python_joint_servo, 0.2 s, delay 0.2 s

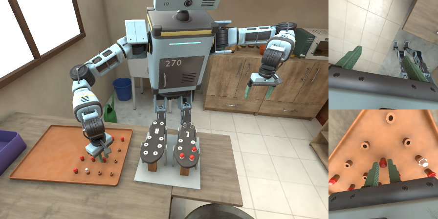R joints 63 63 -66 83 74 -76 -27, 450 -477 36, -2 -1 -100, 70 -71 0, 22. L joints 131 68 -118 122 97 -83 40, 377 330 248, 0 1 -100, -20 -98 0, 100. Torso joints 494. Base. Camera 1040 -307 768, -77 17 -62, 20 98 1
right.servo_j([1.095, 1.104, -1.160, 1.444, 1.288, -1.328, -0.464])
right.gripper.move(0.022)
left.servo_j([2.279, 1.180, -2.064, 2.132, 1.696, -1.445, 0.696])
left.gripper.move(0.100)
torso.move(0.494)
base.move(0.000, 0.000, 0.000)

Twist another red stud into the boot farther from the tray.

right.servo_j([1.099, 1.106, -1.157, 1.447, 1.289, -1.335, -0.462])
right.gripper.move(0.000)
